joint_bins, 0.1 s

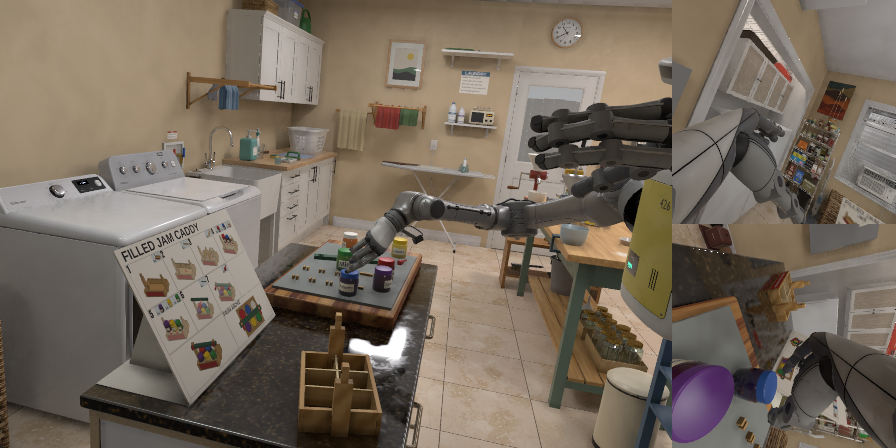R joints 35 59 -34 108 77 -43 -68, 709 -264 1061, 71 3 -71, -5 100 0, 38, tips 12 13 134, 16 88 136, 7 47 80, -11 43 71. L joints -6 59 75 136 -110 78 -104, 390 469 1435, 86 -37 -34, -49 -78 -40, 104, tips 9 10 133, 25 -112 135, 6 -113 135, -11 -113 131. Torso joints 839. Base. Camera 498 975 1465, 20 -95 -23, -97 -23 9

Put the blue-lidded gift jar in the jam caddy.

127 127 127 127 127 129 127 77 128 128 128 128 128 128 128 128 128 128 128 128 128 128 128 128 128 128 128 255 128 128 128 128 128 128 128 128 128 128 128 128 128 128 128 128
